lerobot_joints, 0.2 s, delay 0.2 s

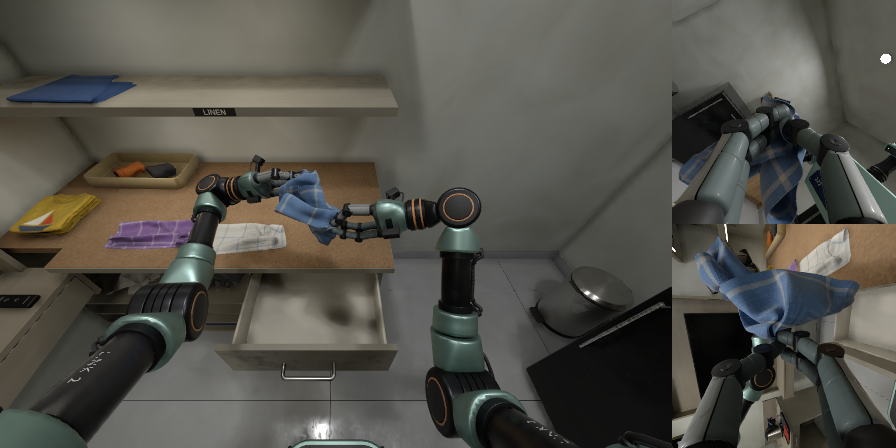R joints 23 -5 111 61 -99 127, 518 -3 1101, 20 91 -37, 5 -39 -92, 0, tips 0 -8 145, 12 1 147, -12 3 146. L joints 48 7 48 113 -101 70, 610 84 1157, -15 -95 29, -46 33 83, 0, tips 0 3 145, 12 -2 147, -12 -5 147. Torso joints 726. Base. Head 0 45. Camera 136 0 1490, 70 0 -71, 0 -100 0
{"right_j1.pos": 22.7, "right_j2.pos": -5.4, "right_j3.pos": 111.3, "right_j4.pos": 60.7, "right_j5.pos": -98.5, "right_j6.pos": 126.6, "right_grip.pos": 0, "right_thumb_x.pos": 0.0, "right_thumb_y.pos": -8.2, "right_thumb_z.pos": 144.7, "right_index_x.pos": 11.5, "right_index_y.pos": 0.8, "right_index_z.pos": 146.7, "right_middle_x.pos": -11.5, "right_middle_y.pos": 2.7, "right_middle_z.pos": 145.9, "left_j1.pos": 48.0, "left_j2.pos": 7.0, "left_j3.pos": 48.4, "left_j4.pos": 113.3, "left_j5.pos": -101.2, "left_j6.pos": 70.0, "left_grip.pos": 0, "left_thumb_x.pos": 0.0, "left_thumb_y.pos": 3.5, "left_thumb_z.pos": 145.5, "left_index_x.pos": 11.5, "left_index_y.pos": -2.4, "left_index_z.pos": 146.7, "left_middle_x.pos": -11.5, "left_middle_y.pos": -5.0, "left_middle_z.pos": 147.4, "t1.pos": 726.0, "forward.pos": 0.0, "left.pos": 0.0, "turn_left.pos": 0.0, "pan.pos": 0.1, "tilt.pos": 45.1}

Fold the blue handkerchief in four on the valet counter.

{"right_j1.pos": 20.7, "right_j2.pos": -5.7, "right_j3.pos": 108.8, "right_j4.pos": 61.0, "right_j5.pos": -97.9, "right_j6.pos": 120.3, "right_grip.pos": 0, "right_thumb_x.pos": 0.0, "right_thumb_y.pos": 14.9, "right_thumb_z.pos": 131.3, "right_index_x.pos": 11.5, "right_index_y.pos": -18.3, "right_index_z.pos": 135.5, "right_middle_x.pos": -11.5, "right_middle_y.pos": -14.5, "right_middle_z.pos": 136.5, "left_j1.pos": 47.2, "left_j2.pos": 7.8, "left_j3.pos": 53.2, "left_j4.pos": 108.6, "left_j5.pos": -102.4, "left_j6.pos": 66.8, "left_grip.pos": 0, "left_thumb_x.pos": 0.0, "left_thumb_y.pos": -21.4, "left_thumb_z.pos": 129.8, "left_index_x.pos": 11.5, "left_index_y.pos": 17.1, "left_index_z.pos": 135.6, "left_middle_x.pos": -11.5, "left_middle_y.pos": 17.3, "left_middle_z.pos": 135.9, "t1.pos": 726.0, "forward.pos": 0.0, "left.pos": 0.0, "turn_left.pos": 0.0, "pan.pos": 0.1, "tilt.pos": 45.2}
